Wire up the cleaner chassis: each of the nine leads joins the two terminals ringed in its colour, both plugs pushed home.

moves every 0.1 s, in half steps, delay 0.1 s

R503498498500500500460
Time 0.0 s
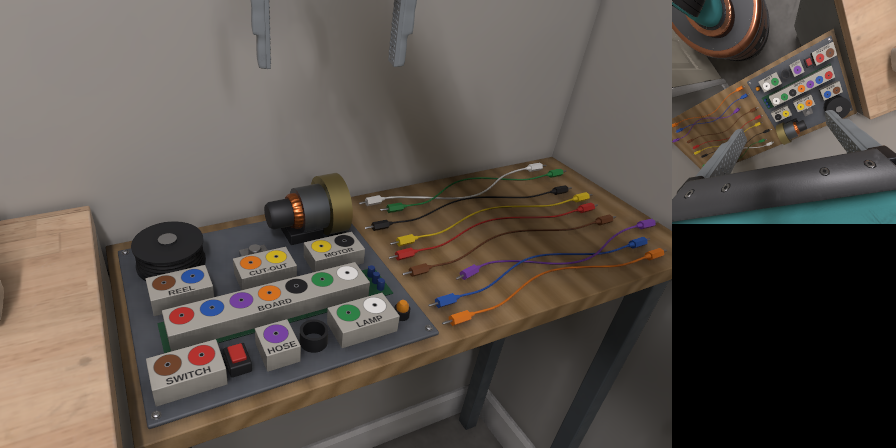C535 R500540371500600500402500482110

R508506501497506500460
R517520507494514499460
R534546517490530500460
R550570528483544500466
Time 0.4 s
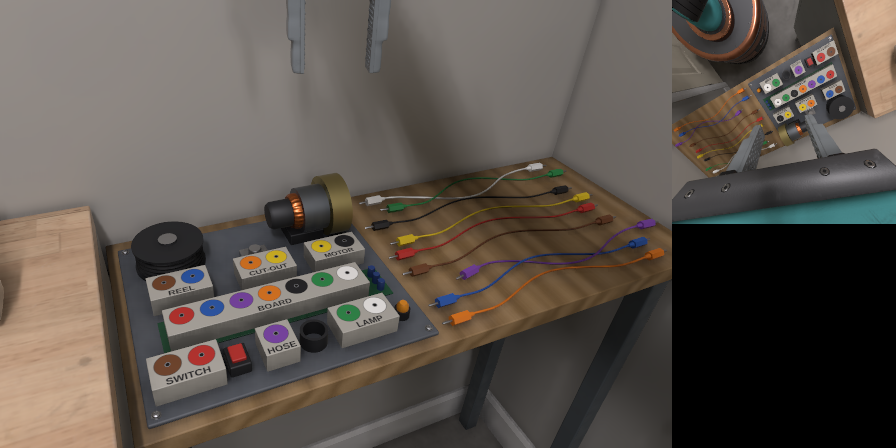C535 R502542371500600498401500487047

R563588534478554501500
R565594537477558502500
R567596536478560503500
R567594536479560505500
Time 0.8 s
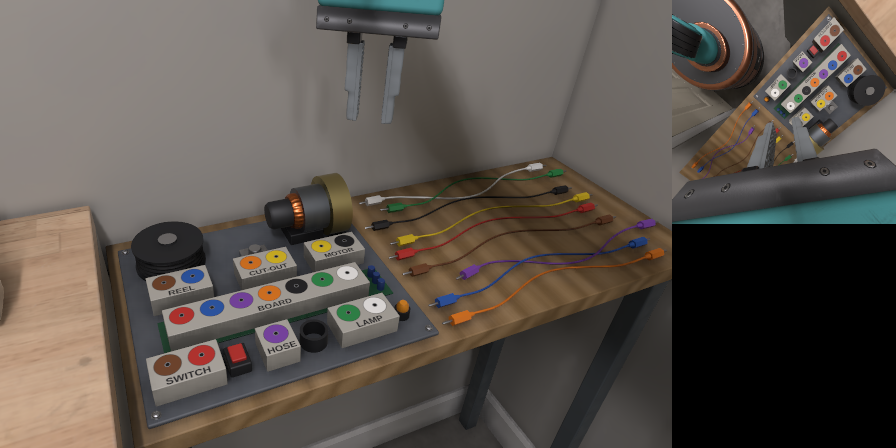C535 R512557378497599485402500519024

R567594536479560508500
R565594537481558511500
R565594537482558513500
R565594537482558513500
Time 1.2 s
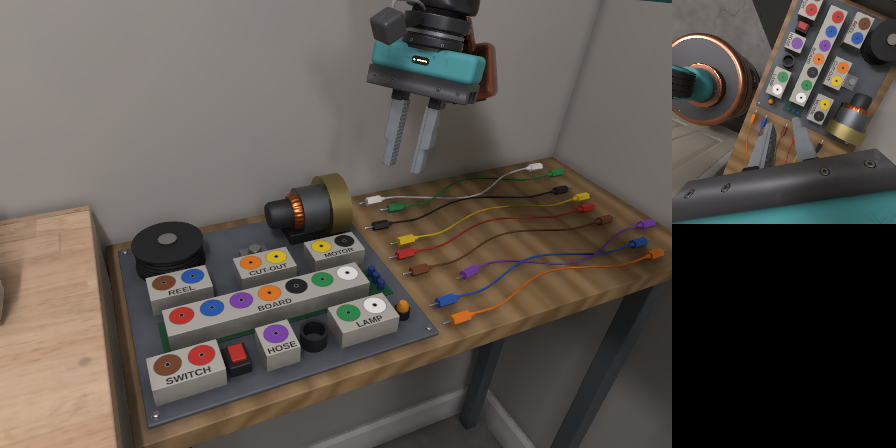C535 R523575384484596476415500553024

R565594537483558514500
R564594538484558516500
R559588534489554515500
R554576531490548514500
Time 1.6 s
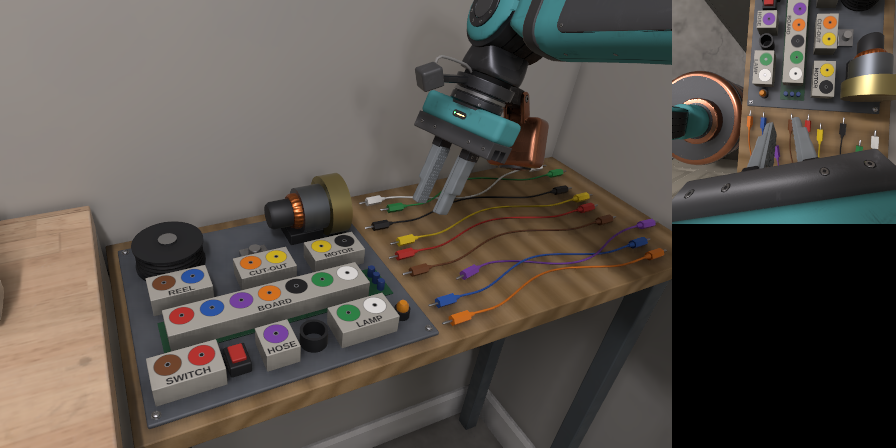C535 R534592391466590474439500580024

R541558523495538511500
R529538516497526507500
R516520508500514503500
hold
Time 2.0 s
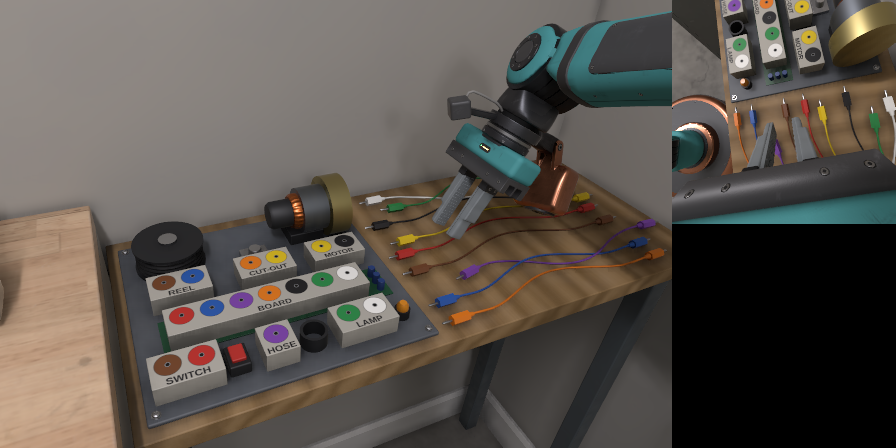C535 R541602395455587479458500591024

R503502500500502500500
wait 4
R500496497
hold
R500494497
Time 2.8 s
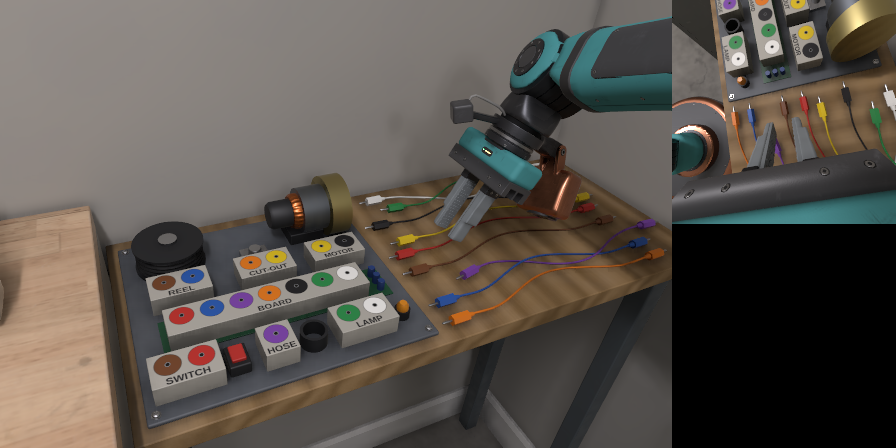C535 R542603396455587480460500592024

R500496497
hold
hold
R499500498502500499497
R492506496504500492500
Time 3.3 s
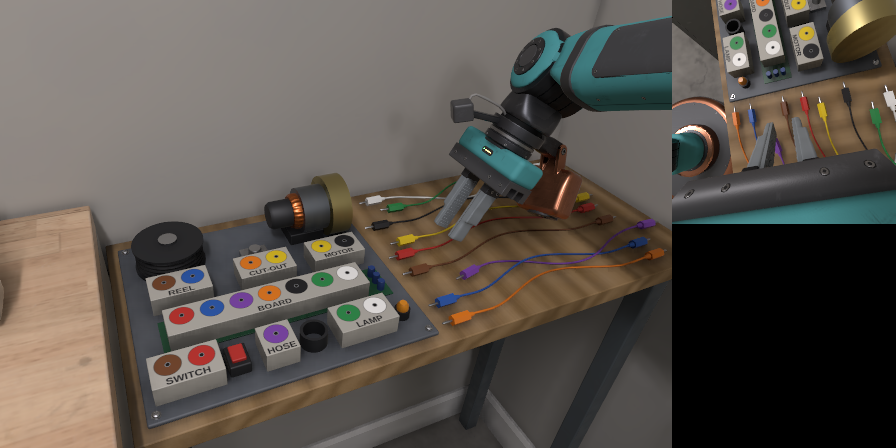C535 R542602395455587480460500592024

R485516493508500484500
R476534487511500477500
R471550486510500476500
R471558486507500483500
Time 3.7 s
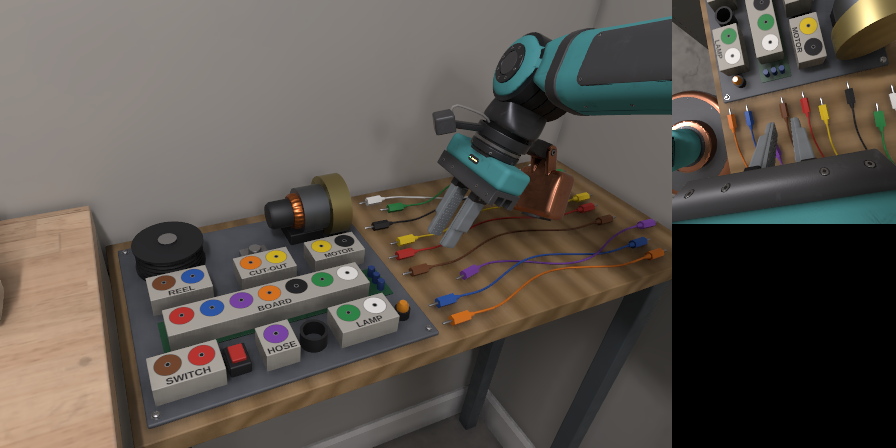C535 R539606394463592484460500592021

R477556489
R487542492
R493528493
hold
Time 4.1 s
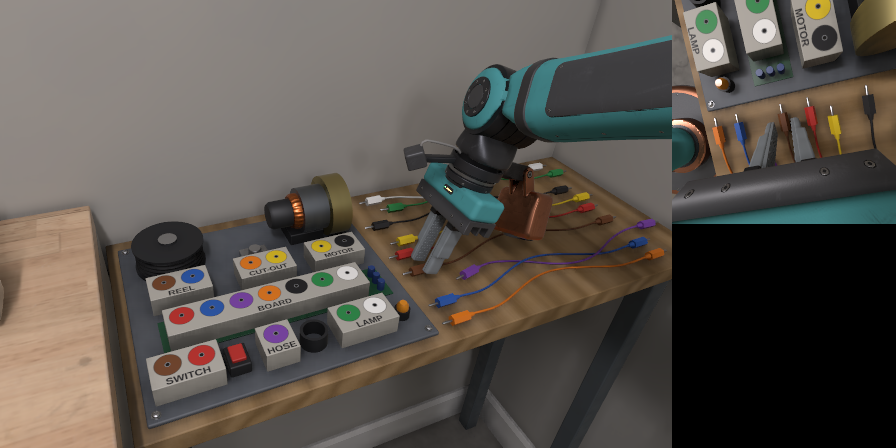C535 R535616393469594486460500592021

hold
hold
R500498497500500500479
hold
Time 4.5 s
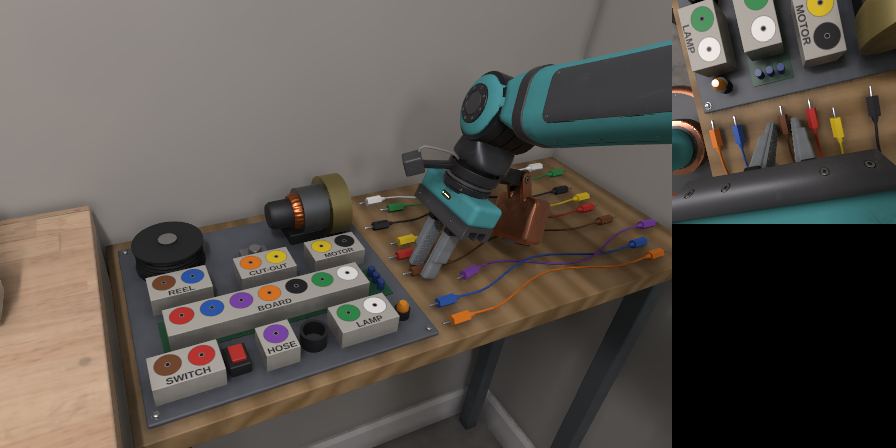C535 R535617392468594486460500592021

hold
R500498500
hold
hold
hold
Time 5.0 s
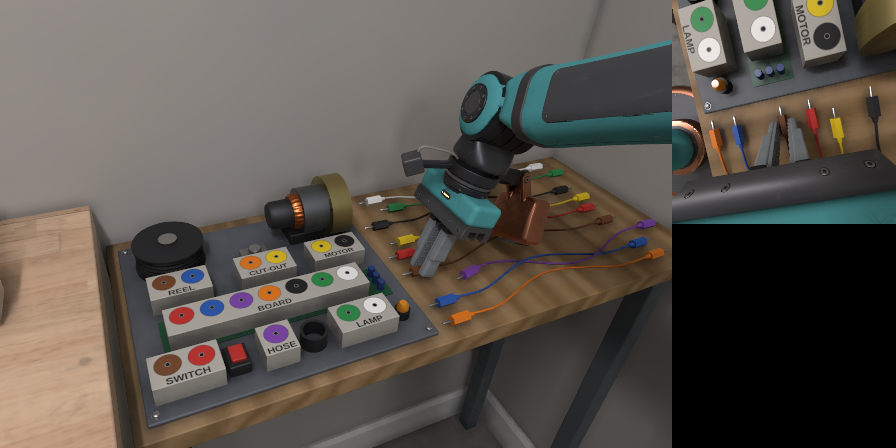C535 R535617393469594486460500592013

R505488497
R513478494
R527468483
R539468472
R550474460
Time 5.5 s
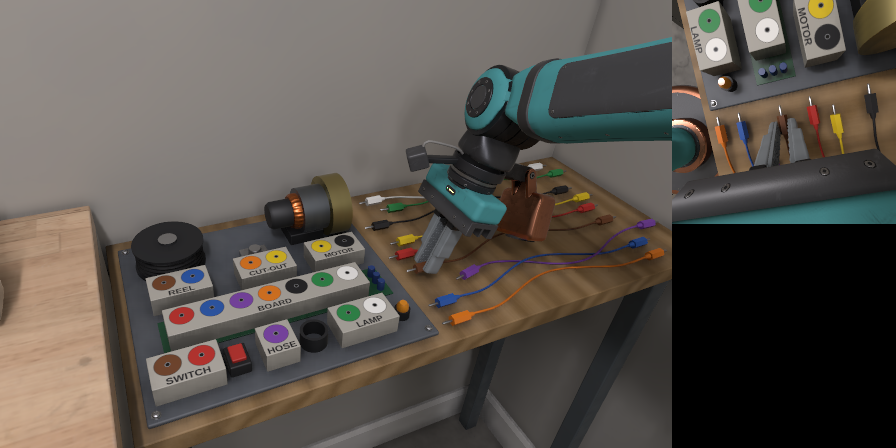C535 R537614391468594486460500592013

R554482455
R556492451
R553496450
R552504449
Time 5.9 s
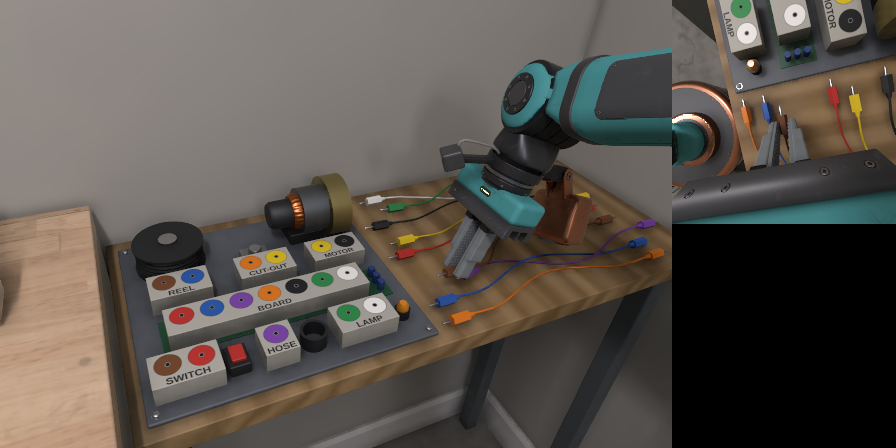C535 R545611385468594486460500592013

R550510450
R543520457
R534524468
R519524482
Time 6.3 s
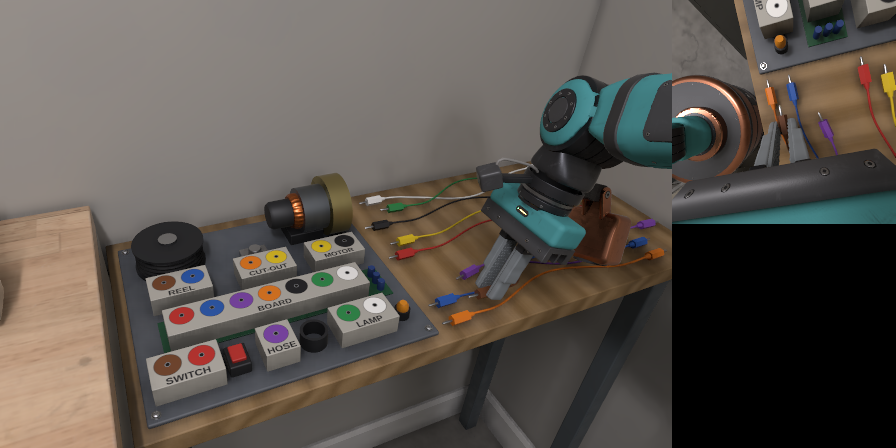C535 R555613375468594486460500592013

R510518490
R504510495
R500502497502500499510
R499498498500500500509
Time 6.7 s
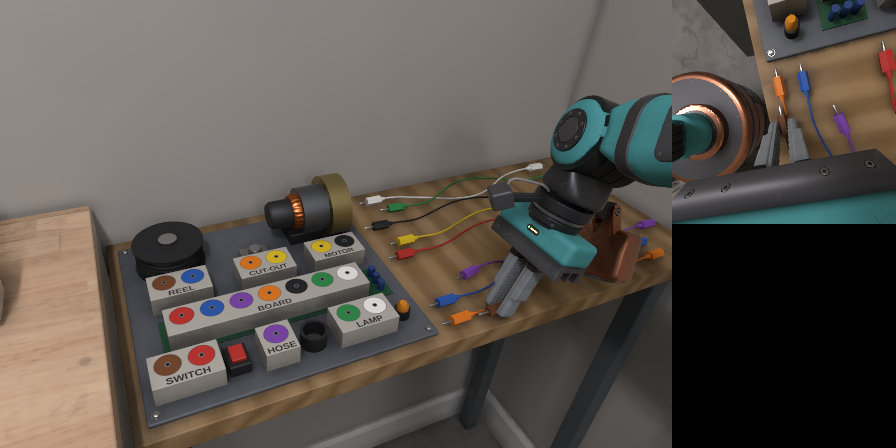C535 R557617374468594486460500592013

hold
hold
R502496499
R502486499501502502500
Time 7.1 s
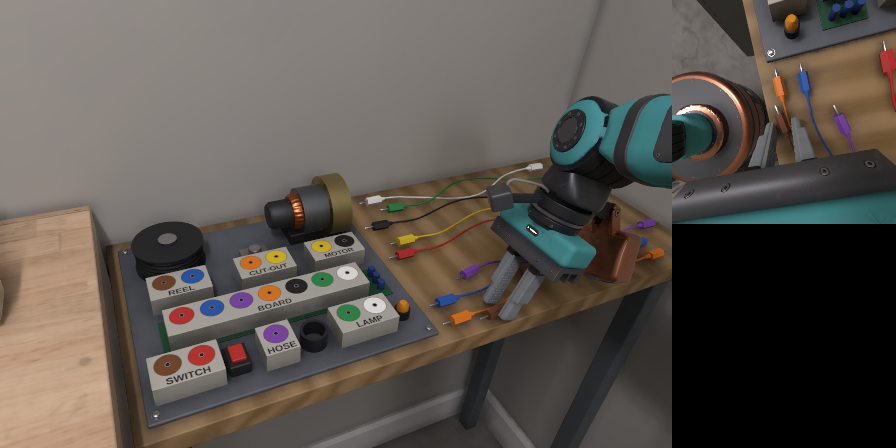C535 R556617374469594486460500592022

R504476499501506504500
R509464499496516512500
R516458498492526520503
R520462501491534526500
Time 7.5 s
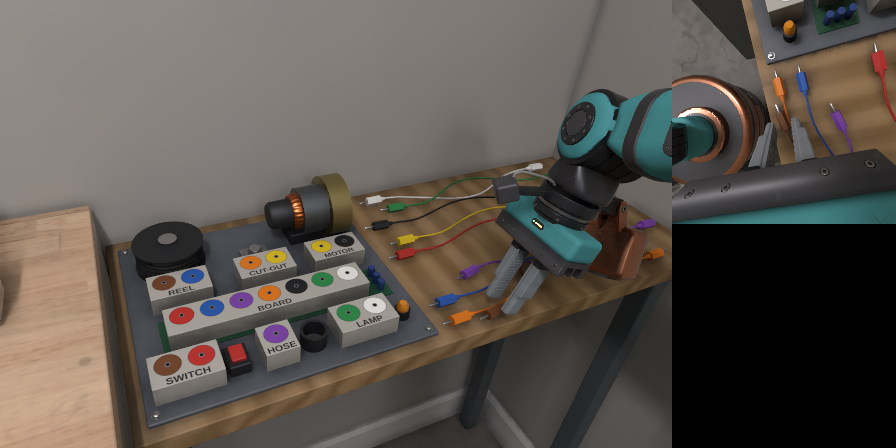C535 R557612374464592487465499594022

R521470502492536527500
R520480501494532526500
R517486500496528522500
R512492499497520517500
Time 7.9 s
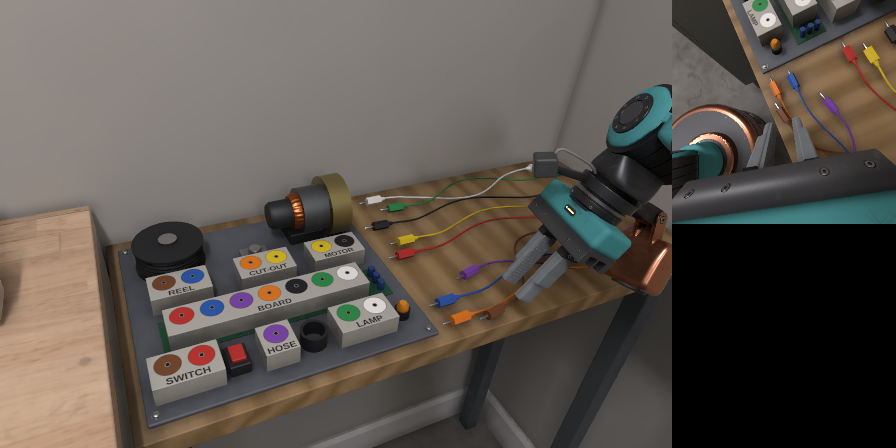C535 R561608374449586491483500599025

R506494498500514510500
hold
R502498499
hold
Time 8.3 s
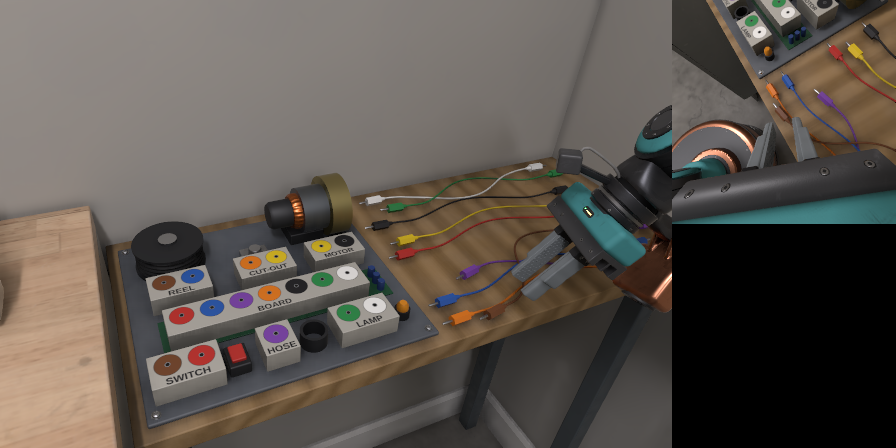C535 R562607374442581496493500600025

hold
hold
R487510495498500501509
R471522491500502503500
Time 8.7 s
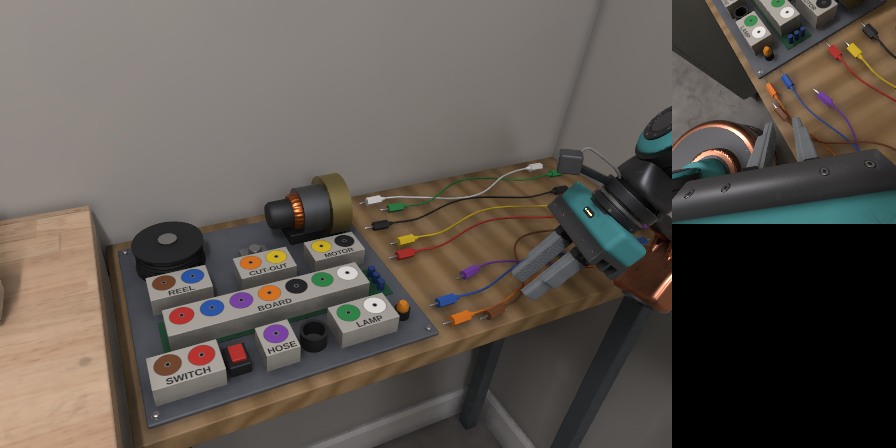C535 R562607374442581496493500600025

R460536492
R463540492
R470534496
R483526497
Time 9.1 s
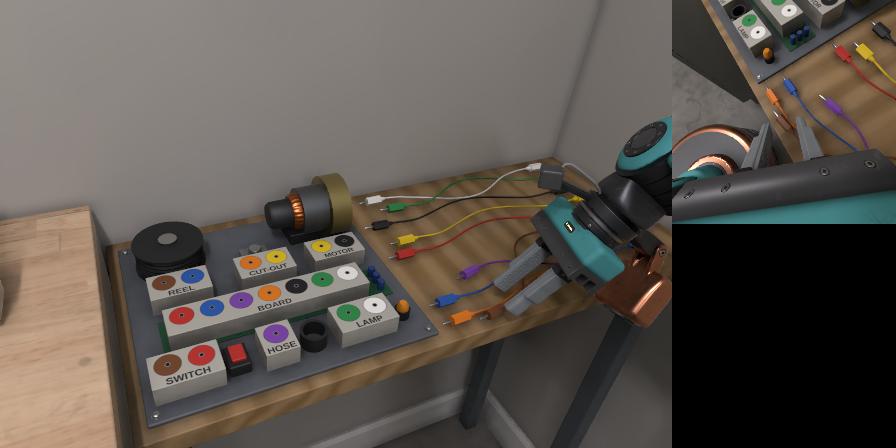C535 R556613373441580496494500600034

hold
R499504498
hold
R500498500500500500466
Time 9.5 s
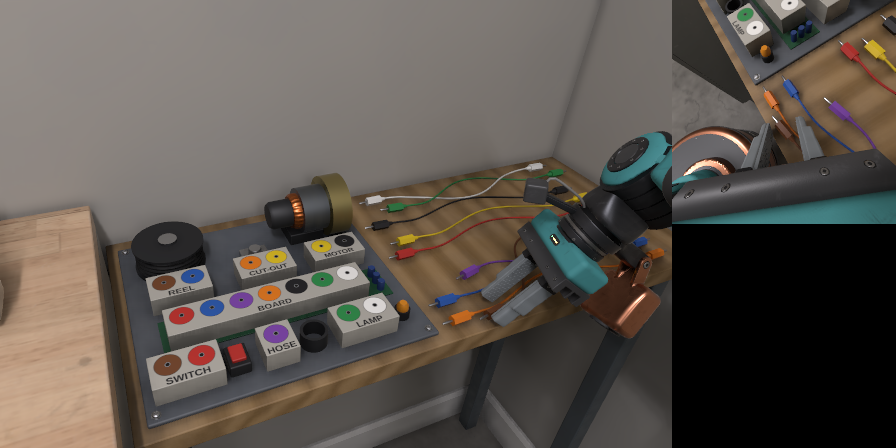C535 R554616373441580496494500600034

hold
hold
R500500497
hold
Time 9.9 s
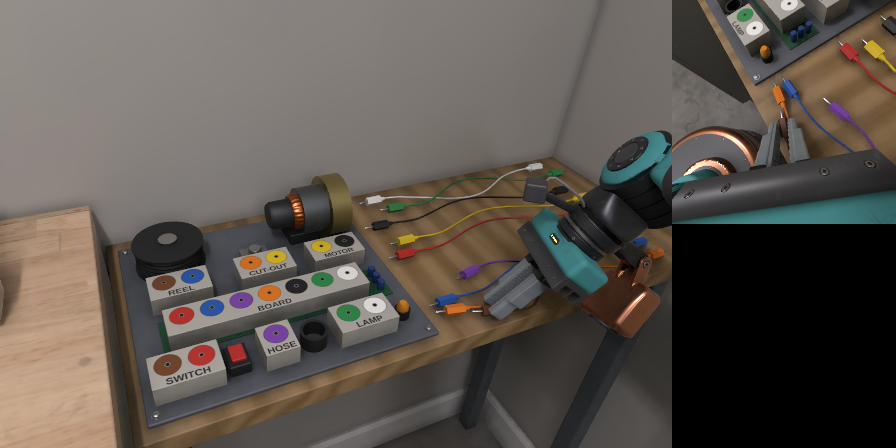C535 R554616373441580496494500600013

hold
R497474502
R495448511
R487424526
